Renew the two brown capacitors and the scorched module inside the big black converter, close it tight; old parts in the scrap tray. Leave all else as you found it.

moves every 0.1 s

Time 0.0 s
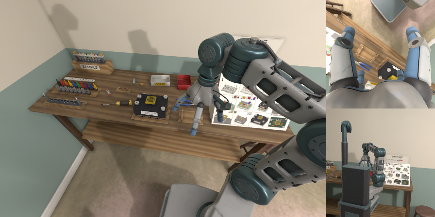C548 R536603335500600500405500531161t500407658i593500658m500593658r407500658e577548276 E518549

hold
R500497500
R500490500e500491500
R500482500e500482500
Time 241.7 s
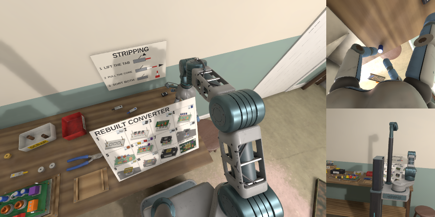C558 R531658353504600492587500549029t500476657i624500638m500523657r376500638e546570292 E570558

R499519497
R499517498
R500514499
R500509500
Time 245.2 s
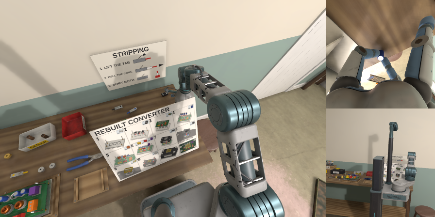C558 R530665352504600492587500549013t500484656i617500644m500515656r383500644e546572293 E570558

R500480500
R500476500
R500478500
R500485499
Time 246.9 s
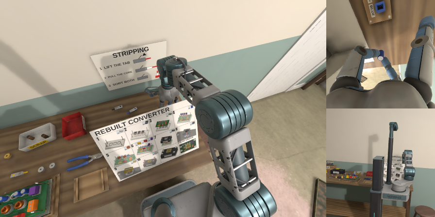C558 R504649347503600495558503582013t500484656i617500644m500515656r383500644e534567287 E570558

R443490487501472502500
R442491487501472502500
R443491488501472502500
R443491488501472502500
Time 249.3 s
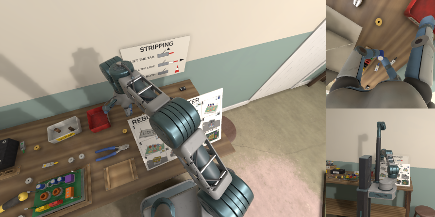C558 R459642337500600500484500599013t500484656i617500644m500515656r383500644e508572285 E570558

B432500497
B430500497
B430500497
B429500497
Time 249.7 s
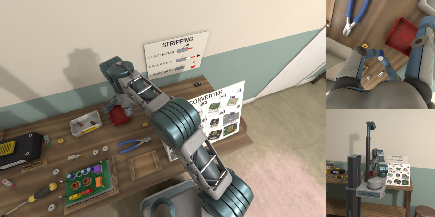C558 R459642337500600500484500599013t500484656i617500644m500515656r383500644e505572283 E570558

B430500497
B432500497
B434500497
B437500497
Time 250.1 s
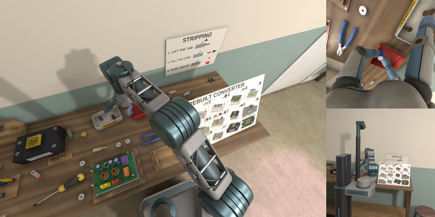C558 R459642337500600500484500599013t500484656i617500644m500515656r383500644e508572284 E570558

B442500498
B447500498
B453500498
B459500499
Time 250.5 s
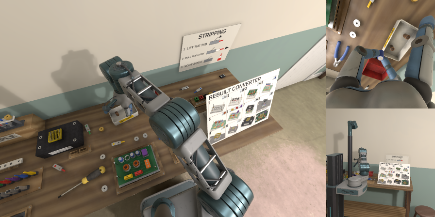C558 R459642337500600500484500599013t500484656i617500644m500515656r383500644e508572285 E570558

B466500499
B474500499
B482500499
B490500500
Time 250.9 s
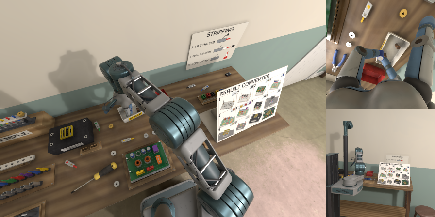C558 R459642337500600500484500599013t500484656i617500644m500515656r383500644e508572285 E570558

hold
hold
R501496497 B500500500
R502493492
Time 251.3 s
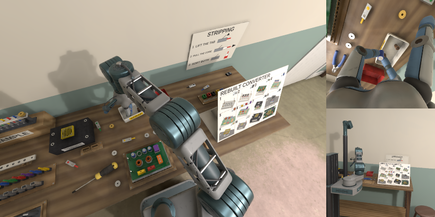C558 R459641337500600500484500599013t500484656i617500644m500515656r383500644e508571284 E570558

R505490482500500499500
R508490471
R511493459500499498500
R513496450500499497500
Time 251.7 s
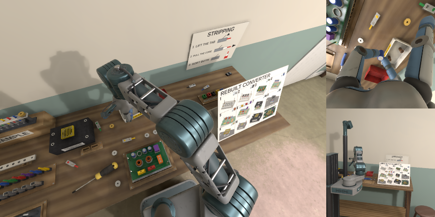C558 R462638326501600500484500599013t500484656i617500644m500515656r383500644e514564277 E570558

R515498445500499497500
R516499444500499497500
R516500445500500497500
R515501447500500497500
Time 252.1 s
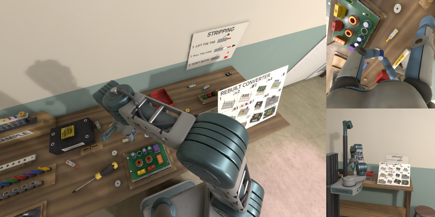C558 R468638303505600502483499598013t500484656i617500644m500515656r383500644e523555263 E570558

R512505454
R510508463499499498500
R506509477
R503508488
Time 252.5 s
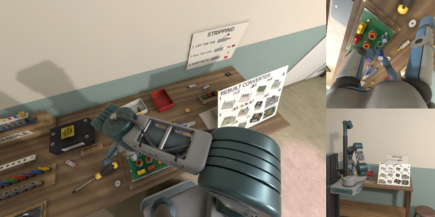C558 R473641288507600502482499598013t500484656i617500644m500515656r383500644e529552256 E570558

R501505495499500499500
hold
hold
hold
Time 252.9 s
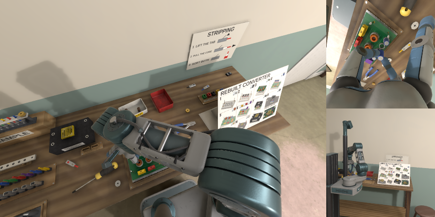C558 R473642287508600501482500598013t500484656i617500644m500515656r383500644e528552256 E570558

hold
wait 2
R500504500
R500508500
R500514500
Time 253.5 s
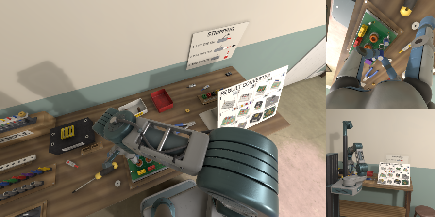C558 R473643287509600501482500598013t500484656i617500644m500515656r383500644e528552256 E570558

R499517500
R500517500
R500514500
R500510500
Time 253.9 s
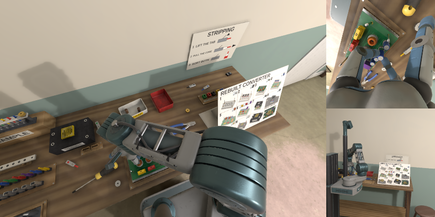C558 R473650287509600501482500598013t500484656i617500644m500515656r383500644e526554257 E570558

R500506500500499500500
R500503500500490500500
R500502499500485501500
R500501499500506501500
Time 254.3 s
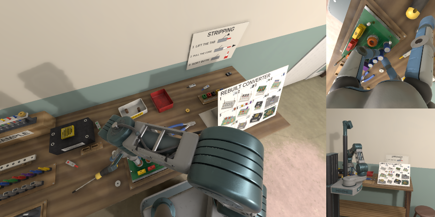C558 R473652287508600502471500596013t500484656i617500644m500515656r383500644e525554257 E570558

R500501500500527500500
R500502501500508500500
R500502500500479500500
R500501499500493500500
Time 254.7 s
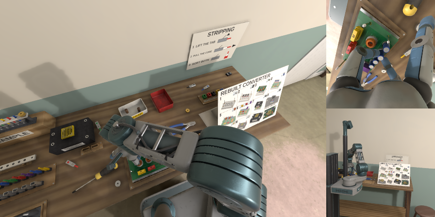C558 R473653287508600502476500597013t500484656i617500644m500515656r383500644e525554258 E570558

R500502500500521500500
R500502500500506500500
R500502499500479500500
R500503499500494500500
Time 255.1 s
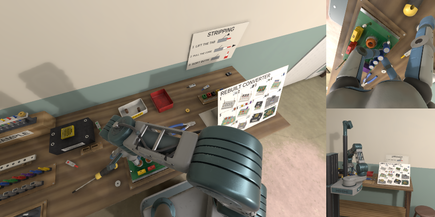C558 R472653287508600502476500597013t500484656i617500644m500515656r383500644e525554258 E570558

R500503500500521500500
R500503501500506500500
R500503500500479500500
R500504500500493500500
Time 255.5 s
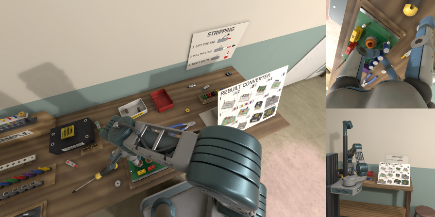C558 R472654287508600502476500597013t500484656i617500644m500515656r383500644e524554258 E570558

R500504500500520500500
R500504500500506499500
R501505500500479500500
R501505500500494500500
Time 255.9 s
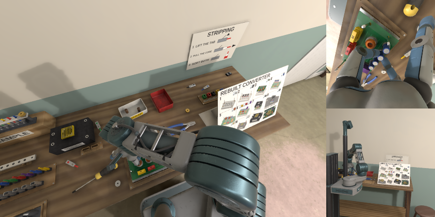C558 R472654287508600502476500597012t500484656i617500644m500515656r383500644e524555258 E570558

R501505500500523500500
R500505500500517499500
R500504500500494500500
R500503500500487500500
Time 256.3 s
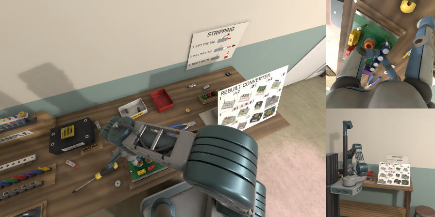C558 R472655287508600501488500599012t500484656i617500644m500515656r383500644e524555258 E570558

hold
hold
hold
R501501500
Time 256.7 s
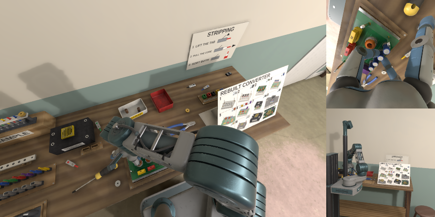C558 R472655287508600502483500598013t500484656i617500644m500515656r383500644e524555258 E570558

R500498500
R500496500
R500495500
hold
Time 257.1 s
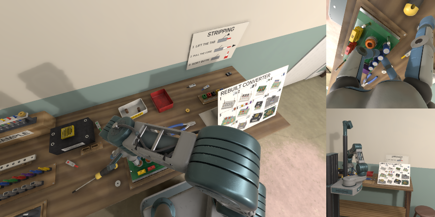C558 R473654287508600501482500598013t500484657i617500644m500515656r383500644e524555258 E570558

R500498500
hold
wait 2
R500501500
R500502500
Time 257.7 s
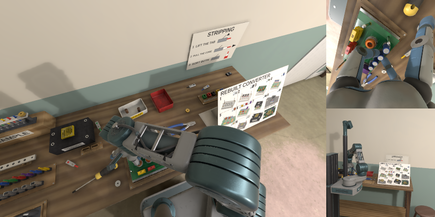C558 R473654287508600501482500598013t500484657i617500644m500515656r383500644e524554258 E570558

R500503500
R500503500
R500504500
R500504500
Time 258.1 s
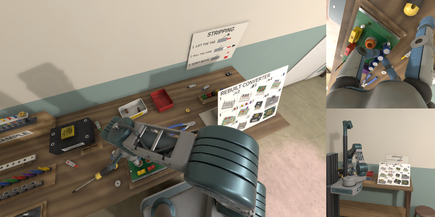C558 R472655287508600502482500598013t500484656i617500644m500515656r383500644e524555258 E570558

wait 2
Rt500505498i501500499m500492496r499500499
R501502500t500500501i501500500m500500501r499500500
R501499500t500498500m500502500
R501494500t500496500m500504500
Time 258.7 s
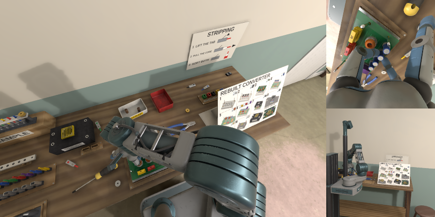C558 R473655287508600502482500598016t500482657i618500644m500516657r382500644e524555258 E570558

R500487499t500496499m500504499
R501479499500499500500
R506475496500497501500t500498500i502500498m500503500r498500498
R512475493499494503500t500498501i504500496m500503501r496500496
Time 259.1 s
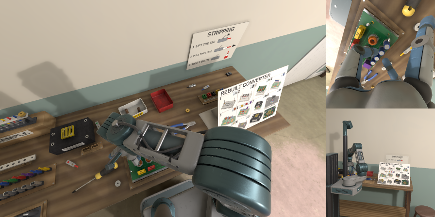C558 R474647286508600502480500598023t500478656i618500643m500520656r382500643e528552256 E570558

R519479489498491504500t500498501i505500496m500503502r495500496
R522484487498489504500i504500496r496500496
R520489489499490504500m500502501
R515494491499493503500
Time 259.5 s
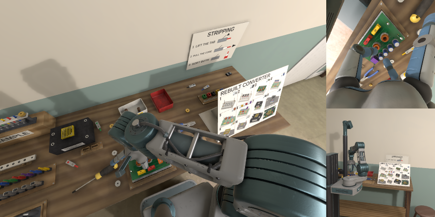C558 R481640282501600501467500594028t500477657i623500639m500523658r377500639e541548251 E570558

R508498495499496502500i501500499r499500499
hold
hold
Rt500493500m500506500
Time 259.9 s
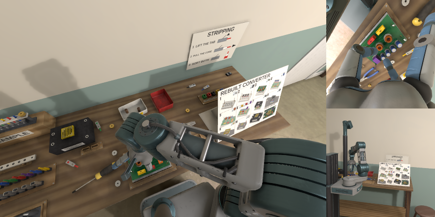C558 R483640280499600500463500593029t500477657i624500638m500524658r376500638e544548250 E570558

Rt500482500m500518500
Rt500471500m500529500
Rt500465500m500536500
Rt500463500m500539500
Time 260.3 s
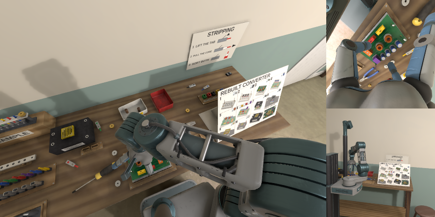C558 R483640280499600500464500593083t500448658i624500638m500550658r376500638e544548250 E570558

Rt500464500m500540499
Rt500472500m500530500
Rt500483499m500520498
Rt500492499m500509499
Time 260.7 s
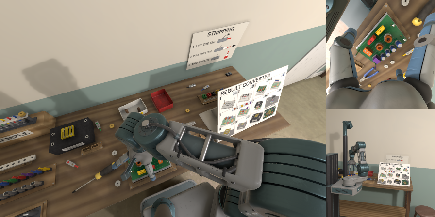C558 R483640280499600500464500593161t500409658i624500638m500590658r376500638e544548250 E570558

Rt500504499m500495499
R500504500t500512500m500488500
R500511500t500512500
R500520500t500502501m500497501
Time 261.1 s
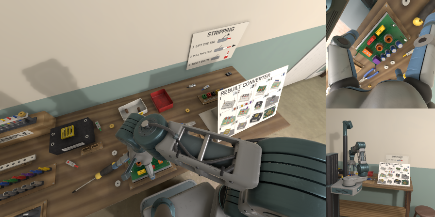C558 R483642280499600500464500593145t500418658i624500638m500582658r376500638e543548251 E570558

R500528500t500506501i498500502m500490502r502500502
R499532500t500502500i500500499m500497500r500500499
R500533499t500508500i498500502m500489501r502500502
R500529499t500510501i495500504m500485501r505500504
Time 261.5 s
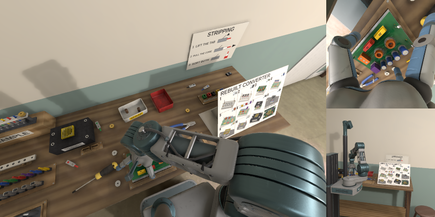C558 R483654280500600500464500593135t500422658i623500639m500576659r377500639e538550253 E570558

R500523500t500501500i501500499m500500499r499500499
R500515500t500495499m500508498
R501509500m500512497
R501504500m500507499
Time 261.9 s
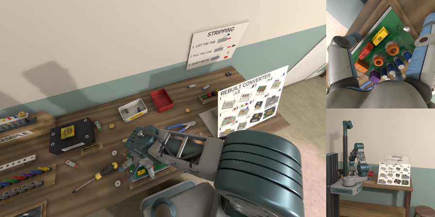C558 R483662280500600500464500593136t500422658i623500639m500577658r377500639e534552255 E570558

R500501500
Rm500501500
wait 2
Rt500504500m500495500
hold
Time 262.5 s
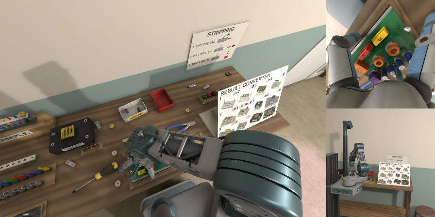C558 R483662280499600500464500593136t500423658i624500638m500577658r376500638e534552255 E570558

Rt500504500m500495500
Rt500504500m500495500
Rt500504500m500495500
Rt500504500m500495500
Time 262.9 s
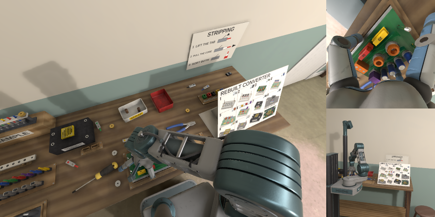C558 R483662280499600500464500593125t500428658i624500638m500572657r376500638e534552255 E570558

Rt500504500m500495500
Rt500505500m500495500
Rt500505500m500495500
Rt500505500m500495500
Rm500493500
Rt500513500i496500504m500479499r504500504
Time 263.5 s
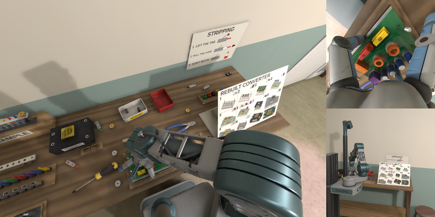C558 R483662280499600500464500593116t500432657i624500638m500567657r376500638e534552255 E570558

Rt500522498i493500506m500465496r507500506
Rt500525498m500462495
Rt500527497i493500505m500460493r507500505
Rt500526497i493500505r507500505
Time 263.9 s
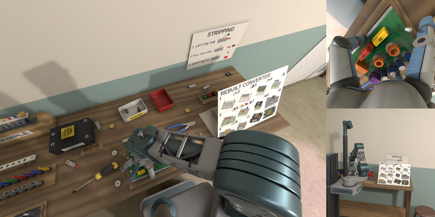C558 R483662280499600500464500593112t500434657i616500645m500566657r384500645e534552255 E570558

R500499500i493500505r507500505
Ri493500505r507500505
Ri493500505r507500505
Ri493500504r507500504
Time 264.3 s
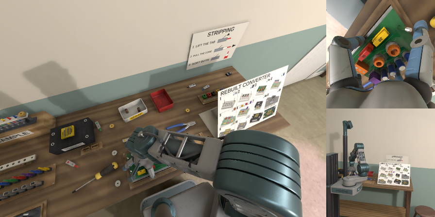C558 R483662280499600500464500593112t500435657i608500651m500566657r392500651e534552255 E570558

Ri493500504r507500504
hold
R500498500i495500503r505500503
hold
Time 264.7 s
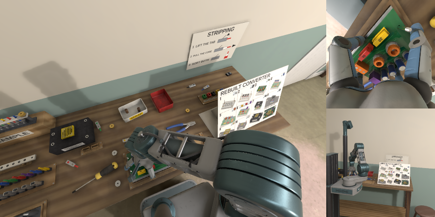C558 R483662280499600500464500593112t500435657i601500654m500566657r399500654e534552255 E570558

hold
hold
R500496500
R500493500
R500489500i499500500r501500500
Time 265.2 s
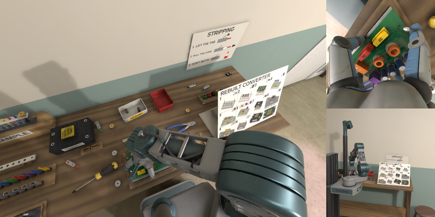C558 R483660280499600500464500593112t500435657i601500655m500566657r399500655e535552255 E570558

R500485500
R500482500
R500479500i497500501r503500501
R500478500
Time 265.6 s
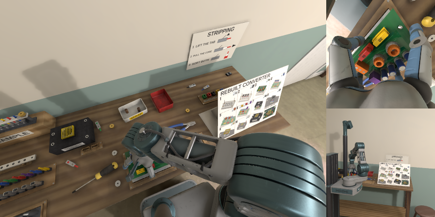C558 R483653280499600500464500593112t500435657i600500654m500566657r400500654e538550253 E570558

R500477500
R500477500
R500477500
R499482500
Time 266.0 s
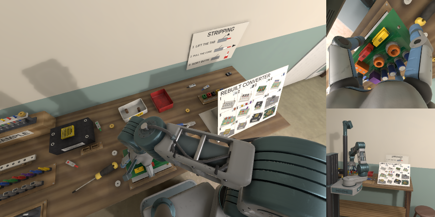C558 R483645280499600500464500593112t500435657i600500654m500566657r400500654e542548251 E570558

R500488500
R500494500
hold
hold
hold
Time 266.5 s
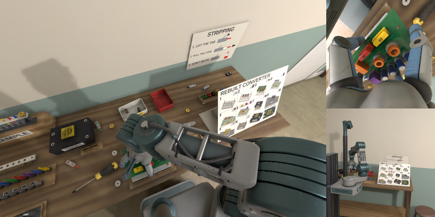C558 R483642280499600500464500593112t500435657i600500654m500566657r400500654e543548251 E570558

hold
hold
hold
R501500499
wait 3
R506499502
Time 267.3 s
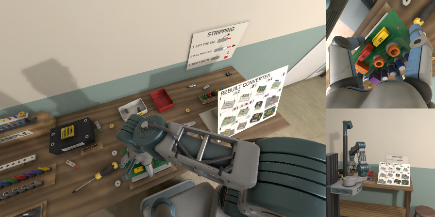C558 R483642280499600500464500593112t500435657i600500654m500566657r400500654e543548251 E570558

R515499506
R529499511
R540499515
R550499518
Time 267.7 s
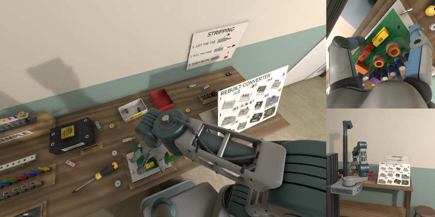C558 R496642285499600500464500593112t500435657i600500654m500566657r400500654e550547249 E570558

R556499519
R558501518
R559503516
R559505514
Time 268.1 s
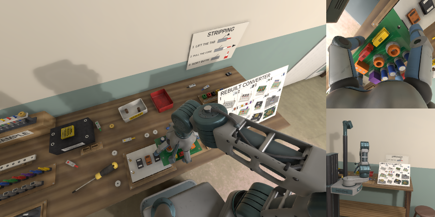C558 R520643293499600500463500593112t500435657i600500654m500566657r400500654e562546244 E570558

R557507513
R549515510
R538524508
R523533505
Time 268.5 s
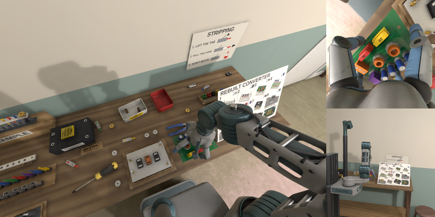C558 R539651297499600500464500593112t500435657i600500654m500566657r400500654e568546243 E570558

R512539502
R504537500
R501530500
R499521500e494507512
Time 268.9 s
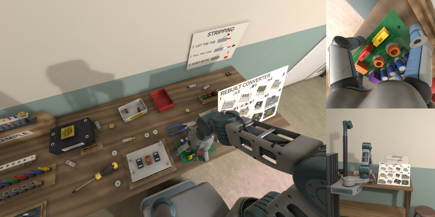C558 R541666297499600499464500593112t500435657i600500654m500566657r400500654e565549251 E570558

R499514499e497507507
R500508499
R500504500
hold
hold
